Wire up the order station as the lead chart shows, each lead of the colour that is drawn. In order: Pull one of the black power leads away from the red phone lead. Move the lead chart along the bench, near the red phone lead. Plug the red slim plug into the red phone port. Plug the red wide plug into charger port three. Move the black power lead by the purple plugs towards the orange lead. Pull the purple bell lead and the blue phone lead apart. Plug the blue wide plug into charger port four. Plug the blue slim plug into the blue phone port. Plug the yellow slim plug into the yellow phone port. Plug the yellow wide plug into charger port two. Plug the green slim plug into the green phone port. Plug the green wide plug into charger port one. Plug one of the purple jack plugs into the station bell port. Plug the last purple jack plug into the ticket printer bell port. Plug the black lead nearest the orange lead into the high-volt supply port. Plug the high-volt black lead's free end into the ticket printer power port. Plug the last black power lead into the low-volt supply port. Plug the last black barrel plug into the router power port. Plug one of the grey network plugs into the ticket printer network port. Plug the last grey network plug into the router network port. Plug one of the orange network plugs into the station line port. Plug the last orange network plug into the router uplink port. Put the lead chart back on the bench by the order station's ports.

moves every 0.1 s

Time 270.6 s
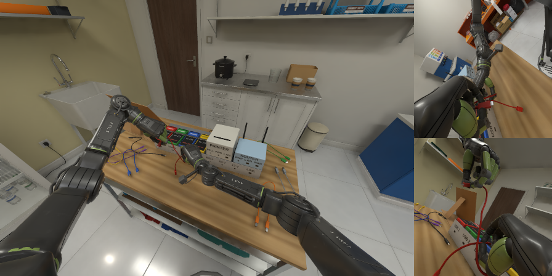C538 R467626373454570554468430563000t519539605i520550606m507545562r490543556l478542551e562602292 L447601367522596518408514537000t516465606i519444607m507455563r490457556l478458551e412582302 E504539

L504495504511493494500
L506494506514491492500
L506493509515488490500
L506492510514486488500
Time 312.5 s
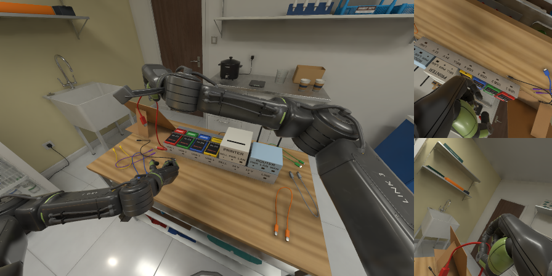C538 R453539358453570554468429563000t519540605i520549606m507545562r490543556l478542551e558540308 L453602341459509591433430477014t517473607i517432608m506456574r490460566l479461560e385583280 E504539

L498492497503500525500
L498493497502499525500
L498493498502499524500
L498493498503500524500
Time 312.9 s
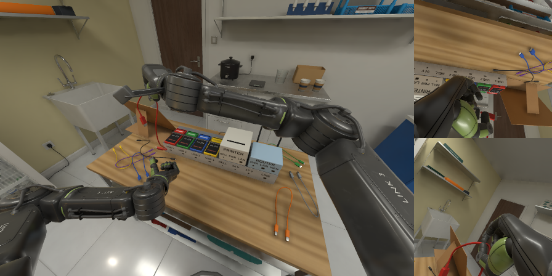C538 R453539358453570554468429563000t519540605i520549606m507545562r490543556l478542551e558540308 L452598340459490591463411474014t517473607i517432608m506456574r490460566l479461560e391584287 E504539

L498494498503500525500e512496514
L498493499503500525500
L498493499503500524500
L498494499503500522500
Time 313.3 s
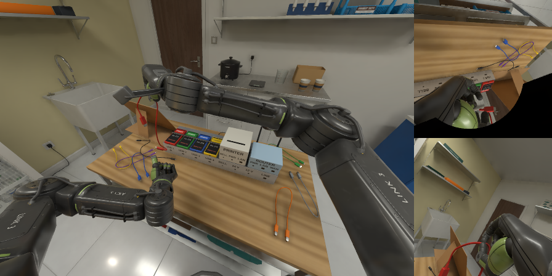C538 R452539358453570554468429563000t519540605i520549606m507545562r490543556l478542551e558540308 L451595340467472590498405470014t517473607i517432608m506456574r490460566l479461560e396582292 E504539

L498494499502500519500
L499495498502500514500e503503502
L499497498501500510500e502510496
L500498499
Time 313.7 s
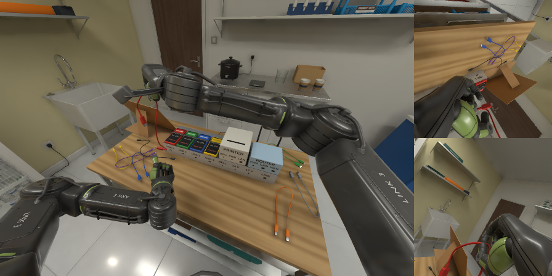C538 R452539358453570554468429563000t519540605i520549606m507545562r490543556l478542551e558540308 L450594340473465590516407468014t517473607i517432608m506456574r490460566l479461560e398583293 E504539

hold
hold
hold
R502500498500502501500 L500500499501502500500
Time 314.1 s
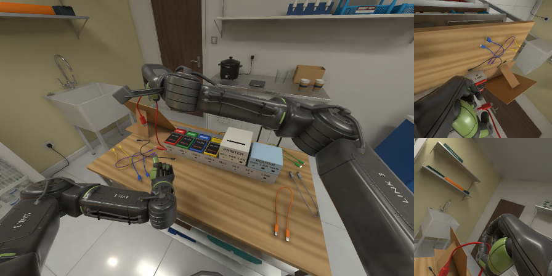C538 R453539358453570554468429563000t519540605i520549606m507545562r490543556l478542551e558540308 L450593340473465590516407468014t517473607i517432608m506456574r490460566l479461560e398584293 E504539

R502501498500505500500 L499502499500504500500
R501503497500507500500 L498504500500506500500
R501505497500508500500 L497505501500508500500
R502506497500509500500 L497506501500509500500
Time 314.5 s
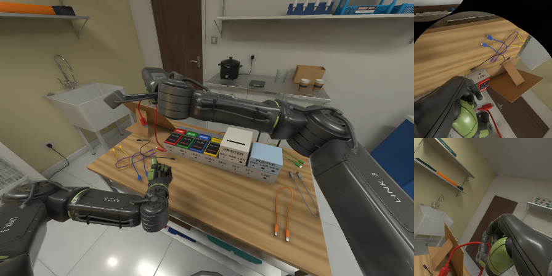C538 R453541357459570559475429566000t519540605i520549606m507545562r490543556l478542551e555541309 L449596341482464592513407466014t517473607i517432608m506456574r490460566l479461560e393582289 E504539

R502506498500510500500 L497506501500510500500
R502506497500510500500e488490498 L497506501500510500500
R502506497500510500500e488484497 L496506501500510500500
R502505497500510500500e487483496 L496506501500510501500
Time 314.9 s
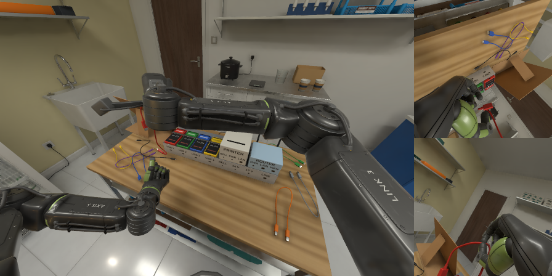C538 R454544357468569565485429569000t519540605i520549606m507545562r490543556l478542551e550538308 L448599342496464593507407465014t517473607i517432608m506456574r490460566l479461560e385578282 E504539

R502506497500510499500e485483495 L497506502500511501500
R502507498500510499500e484490496 L497506502500511500500
R502506497500510500500 L496505502500510500500
R502505498499509500500 L497505502500509500500
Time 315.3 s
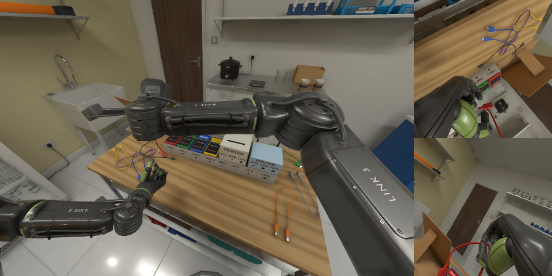C538 R455547357478569569496429570000t519540605i520549606m507545562r490543556l478542551e544533307 L447602343510464593502407464014t517473607i517432608m506456574r490460566l479461560e378574275 E504539

R502504498499508500500 L498505502500508500500
R502503498500506500500 L498503501500506500500
R502502498500504500500 L499502499500504500500
R501500498500502500500
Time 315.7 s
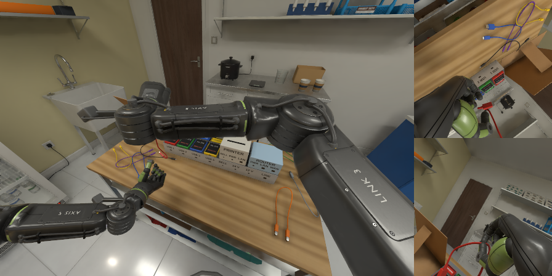C538 R455549357484570570501430571000t519540605i520549606m507545562r490543556l478542551e540534306 L446604344517464592499407464014t517473607i517432608m506456574r490460566l479461560e375571270 E504539

L501499499
hold
hold
hold
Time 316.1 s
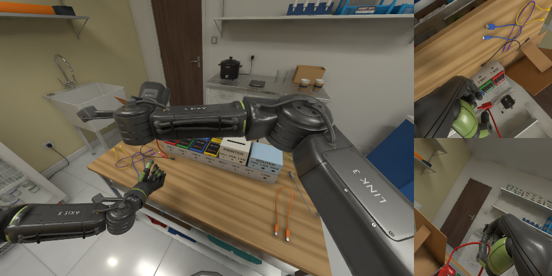C538 R455549357484570570501429571000t519540605i520549606m507545562r490543556l478542551e540534306 L446604344517464592499407464014t517473607i517432608m506456574r490460566l479461560e375571270 E504539

hold
hold
L504501507501501501500
L508503515503501502500
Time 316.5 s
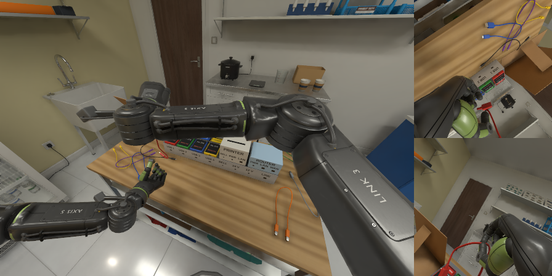C538 R455549357484570570501429571000t519540605i520549606m507545562r490543556l478542551e540534306 L447604346518463591500407463014t517473607i517432608m506456574r490460566l479461560e376571271 E504539

L510503517503500502500
L510502515502500501500
L509499513
L509496510
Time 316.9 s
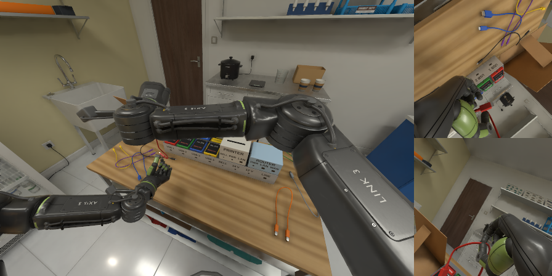C538 R455549357484570570501430571000t519540605i520549606m507545562r490543556l478542551e540534306 L451605353519461590501408460014t517473607i517432608m506456574r490460566l479461560e379574276 E504539

L509495507
L507496506
L504497503
hold
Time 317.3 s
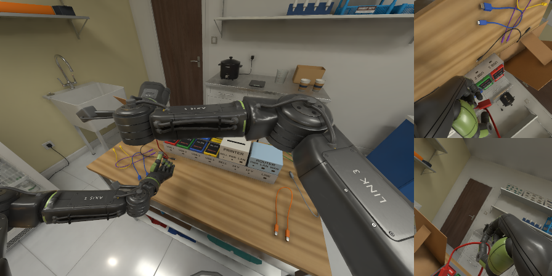C538 R455549356484570570501429571000t519540605i520549606m507545562r490543556l478542551e540534306 L453604355519461590501408460014t517473607i517432608m506456574r490460566l479461560e381575279 E504539

L501498499
hold
hold
L502499499
L503499499t501495500i501505500
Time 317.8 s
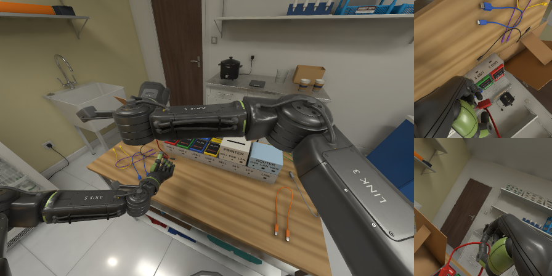C538 R455549356484570570501429571000t519540605i520549606m507545562r490543556l478542551e540534306 L453604355519461590501408460014t517473607i517432608m506456574r490460566l479461560e381575279 E504539

R502499499
Li500505500
Li500505500
Li500505500
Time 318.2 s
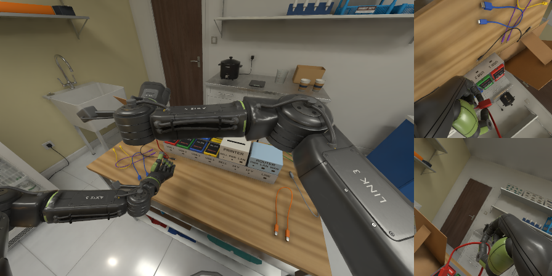C538 R455549357484570570501429571000t519540605i520549606m507545562r490543556l478542551e540534306 L453604355519461590501408460005t518468607i518439608m506456574r490460566l479461560e382575280 E504539

Lt500498500i501505500
Lt500497500i501505500
Lt500499499i500501499
Lt500499498i500503498m500500499r500500499l500500499
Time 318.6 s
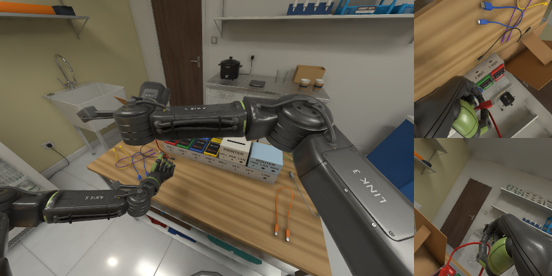C538 R455549357484570570501429571000t519540605i520549606m507545562r490543556l478542551e540534306 L453604355519461590501408460003t518468607i518442608m506456574r490460566l479461560e382575280 E504539

Lt500496497i501505497m500500497r500500497l500500497
Lt501492496i502508496l501500497
Lm500500497r500500497
Lm500500497r500500497l501499497
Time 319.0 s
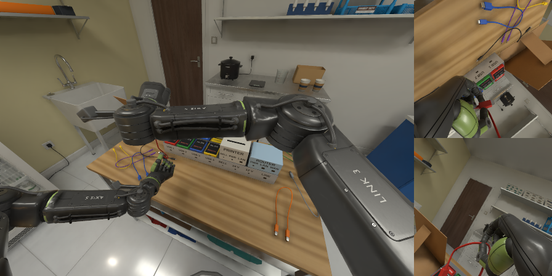C538 R455549357484570570501429571000t519540605i520549606m507545562r490543556l478542551e540534306 L453604355519461590501408460001t518466605i520443608m506456571r490460563l479461557e382575280 E504539

Lm500500497r500500497
Lt500494498m500500497r500500497l500500498
Lt501492496i501509495m500500497r500500497l500500498
Lt501485492i502515491m500500497r500499498
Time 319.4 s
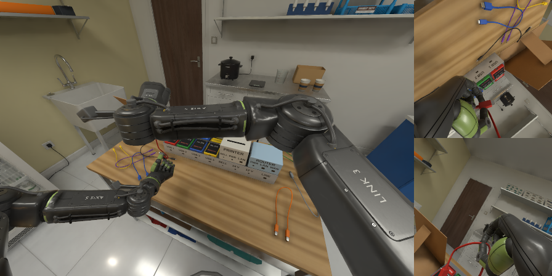C538 R455549357484570570501429571000t519540605i520549606m507545562r490543556l478542551e540534306 L453604355519461590501408460001t518466606i520443608m506456567r491460559l479460554e382575280 E504539

Lt502480488i503519487m500500497l500499498
Lr499499499
Lt503480488i504520487m500499498r499499498
Ll500499499
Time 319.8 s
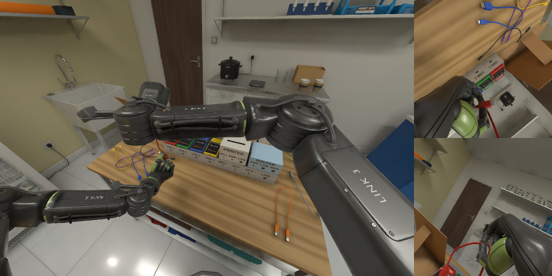C538 R455549357484570570501429571000t519540605i520549606m507545562r490543556l478542551e540534306 L453604355519461590501408460000t516465605i519444608m506456564r490459557l479459552e382575280 E504539

Lr500499499
hold
hold
R507506504501498502500 L497496500495500500500m500500499r500499499
R515515510501496504500 L492494502489500500500
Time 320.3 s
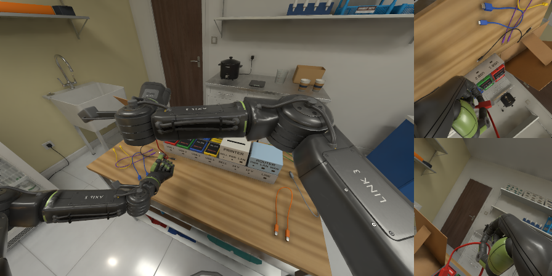C538 R456550357482569570501429571000t519540605i520549606m507545562r490543556l478542551e542535307 L453604356519464591501407463000t516465605i519444608m506455563r490458557l478459551e381574279 E504539

R524525516501494505500 L489492504484499500500
R528532520501492506500e540523506 L486491505480498500500
R529539521502492506500e538528504 L486491504476498500500
R526543519502492506500e535532501 L488493503474498500500
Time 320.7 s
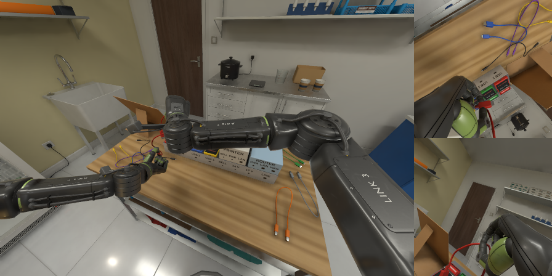C538 R466564366470566568499428569000t519540605i520549606m507545562r490543556l478542551e557545309 L446602358517491598501400491000t516465605i519444608m506455562r490457556l478459551e377563277 E504539

R521547515502491504500e530534499 L492496503474499500500
R517550514502491502500e523535497 L496498501474499500500
R512549512502492501500e515534496 L499497500474498500500
R508549511502493500500e507532496 L501497500474498501500
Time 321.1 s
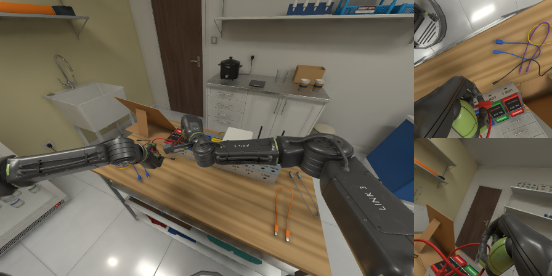C538 R472586372458563565493426567000t519540605i520549606m507545562r490543556l478542551e568560308 L443602359515529595501404529000t516464605i519444608m506455562r490457556l478459551e378555280 E504539

R503549511501492498500e502527496 L503496501473498501500
R497548509501491496500e494526497 L504496501473498500500
R491547506501491495500e487526497 L504494501474498500500e522487524
R485547502500492495500e481525497 L504494502474498500500
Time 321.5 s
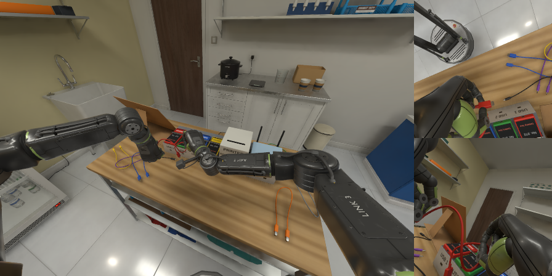C538 R471608376454565560480426565000t519540605i520549606m507545562r490543556l478542551e566571306 L444602359513563576500423564000t516464605i519444608m506455562r490457556l478459551e386549289 E504539

R482542498499493495500e478522497 L505494503477498500500
R481534495499494495500e478518497 L506495503480499500500
R487523495499495497500e483511498 L506496502485499501500
R493514497500497498500e490509497 L505498501490499501500
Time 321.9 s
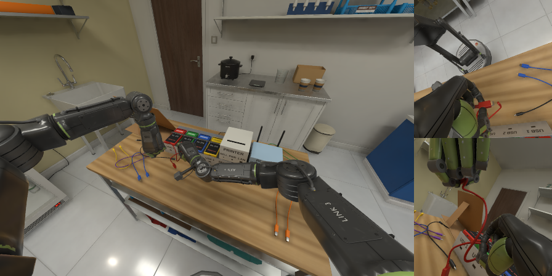C538 R463624375453569555469429563000t519540605i520549606m507545562r490543556l478542551e558579305 L446601360512583554499446584000t516464605i519444608m506455562r490457556l478459551e396546298 E504539

R498505498500499499500e495506498 L503499499
Re497501500
L501498499500500500500
R501498499
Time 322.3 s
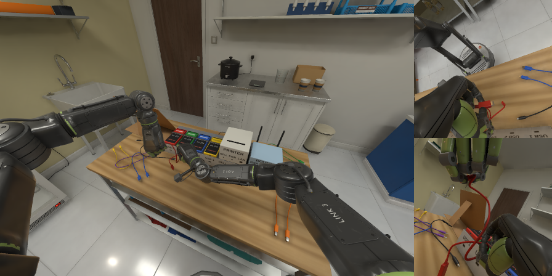C538 R462626375453570554468429563000t519540605i520549606m507545562r490543556l478542551e557580305 L446601360511586550498449586000t516464605i519444608m506455562r490457556l478459551e398546300 E504539

L501499499
hold
L501499499500499500500
L501498499500495497500
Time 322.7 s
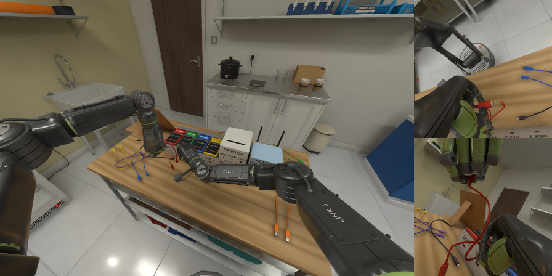C538 R462626375453570554468429563000t519540605i520549606m507545562r490543556l478542551e557580305 L446601360511586550498450586000t516464605i519444608m506455562r490457556l478459551e398546300 E504539

L500498500499490494500
L498498500498485491500
L498498501498481489500
L498497501497478488500
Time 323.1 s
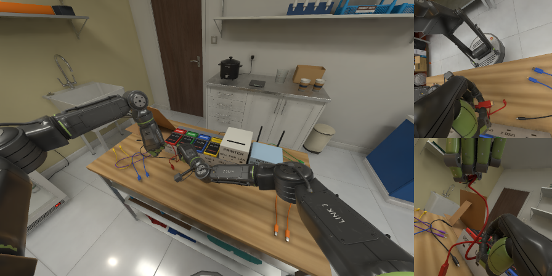C538 R462626375453570554468429563000t519540605i520549606m507545562r490543556l478542551e557580305 L446600361511585551474453584000t516464605i519444608m506455562r490457556l478459551e395549298 E504539

L498497501497477486500
L498497502497477486500
L498497502497477486500e488505489
L498497502497476486500
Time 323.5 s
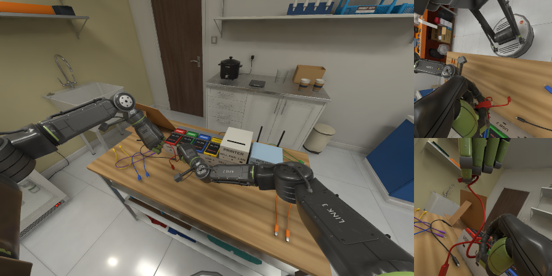C538 R462626375453570554468429563000t519540605i520549606m507545562r490543556l478542551e557580305 L445600362512586550437467571000t516464605i519444608m506455562r490457556l478459551e389552293 E504539

L498497501498476486500
L498497501498477486500
L498497501497477486500
L499497501497477487500
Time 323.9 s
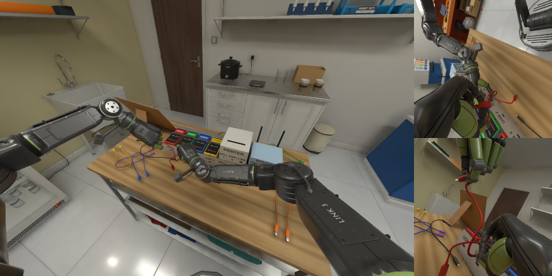C538 R463626375453570554468429563000t519540605i520549606m507545562r490543556l478542551e557580305 L443599363512585551411486544000t516464605i519444608m506455562r490457556l478459551e383555286 E504539

L499497501497476486500e488504485
L499498501497476486500
L498498500497476486500
L499498500497477486500
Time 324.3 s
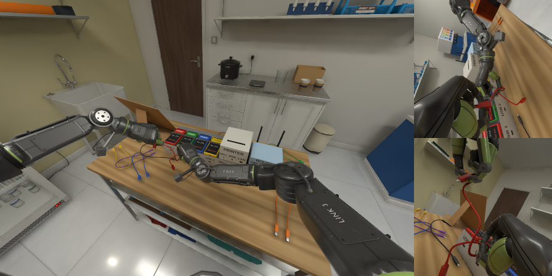C538 R463626375453570554468429563000t519540605i520549606m507545562r490543556l478542551e557580305 L442598364511586550401508509000t516464605i519444608m506455562r490457556l478459551e378556279 E504539

L499498500498477486500
L499499500498476487500e491498485
L499499500497476487500
L500498500497477487500
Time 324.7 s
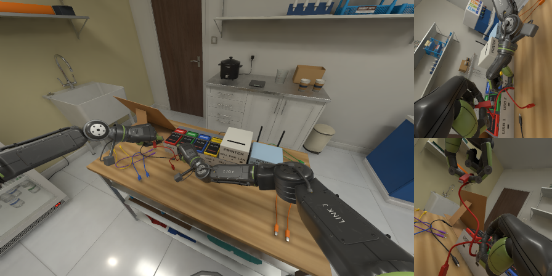C538 R463626375453570554468429563000t519540605i520549606m507545562r490543556l478542551e557580305 L441598365511585551408528474000t516464605i519444608m506455562r490457556l478459551e374556272 E504539

L500499500497478487500
L500498500498480488500
L500499499498482490500
Re498500500 L501499498498484490500e498509496
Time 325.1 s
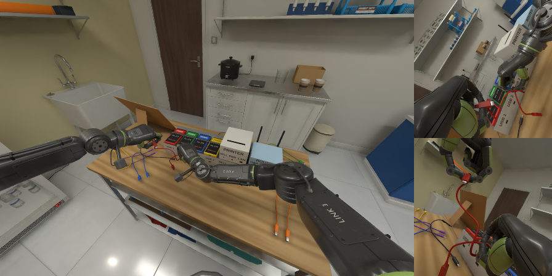C538 R463626375453570554468429563000t519540605i520549606m507545562r490543556l478542551e557580305 L441598366511585551426541447000t516464605i519444608m506455562r490457556l478459551e372554269 E504539

L501499499498482489500e499520495
L499500500497480489500
L499499500497478488500e502523498
L500498500498476487500
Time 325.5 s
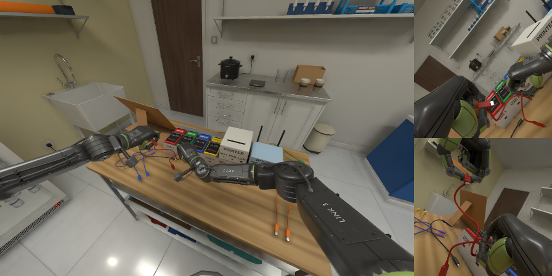C538 R463625375453570554468429563000t519540605i520549606m507545562r490543556l478542551e557580305 L441598366512586550452549428000t516464605i519444608m506455562r490457556l478459551e372563267 E504539

L499500500498475486500
L500500501498476486500
L500501500497476486500
L500502500497476486500e509513512
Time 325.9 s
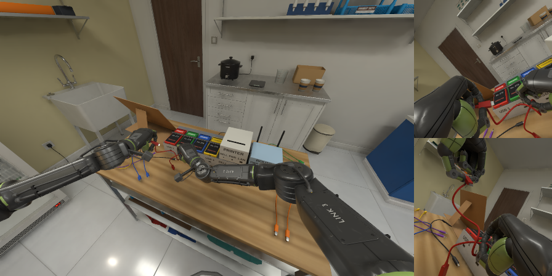C538 R463626375453570554468429563000t519540605i520549606m507545562r490543556l478542551e557580305 L440600366512585551492552415000t516464605i519444608m506455562r490457556l478459551e374571269 E504539

L500502500497476487500
L500502500497476487500
L500504499497476486500
L500504500497476487500
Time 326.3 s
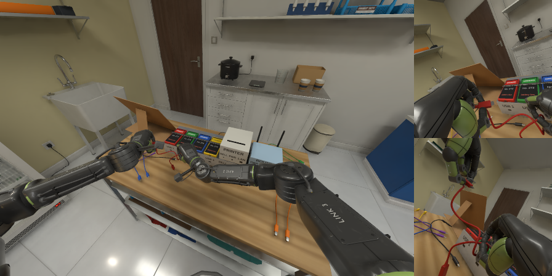C538 R463626375453570554468429563000t519540605i520549606m507545562r490543556l478542551e557580305 L439601366512585551533545417000t516464605i519444608m506455562r490457556l478459551e379577275 E504539

R502501499 L500505500497476487500
R504505499 L500506500497476487500
R506509499 L499508501496476487500e520513518
R507511499 L499511502496476487500e522512518
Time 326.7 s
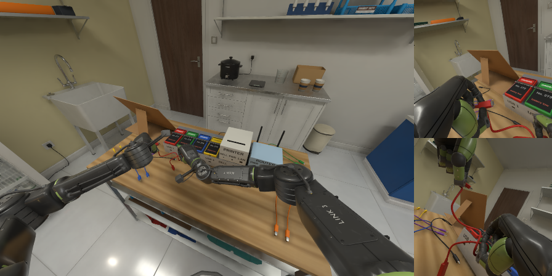C538 R464628375453570554468429563000t519540605i520549606m507545562r490543556l478542551e557582304 L438605367511585551569530434000t516464605i519444608m506455562r490457556l478459551e388584282 E504539

R508512499 L497518506496477489500
R508512499 L494528509496477490500
R507513498 L491536513495477492500
R507512498 L490542516495479494500
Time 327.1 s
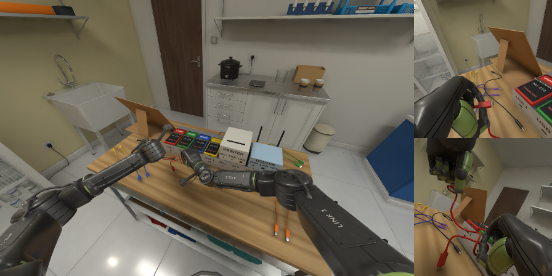C538 R466634375453570554468429563000t519540605i520549606m507545562r490543556l478542551e558586302 L435617371508587548591514461000t516464605i519444608m506455562r490457556l478459551e398591288 E504539

R508512499 L493542518496483495500e526513511
R507512499 L498538519497488497500e525509512
R507511498 L502527517499493499500
R506510498 L504518514
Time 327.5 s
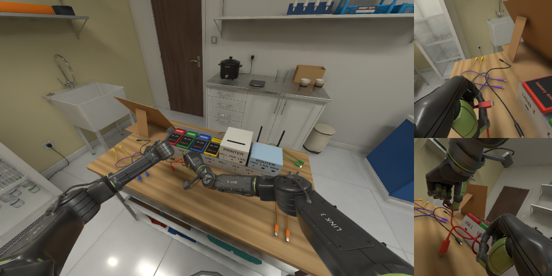C538 R469640375453570554468430563000t519540605i520549606m507545562r490543556l478542551e559589300 L433634379503589545598507479000t516464605i519444608m506455562r490457556l478459551e408596292 E504539

R505505499 L503508508
L502501502
R501499498
L501498499
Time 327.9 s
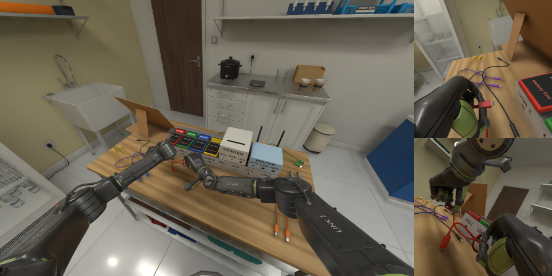C538 R470642375453570554468429563000t519540605i520549606m507545562r490543556l478542551e559591300 L434636382503589545598507479000t516464605i519444608m506455562r490457556l478459551e410597293 E504539

hold
hold
L503498505
L506498513501499501500
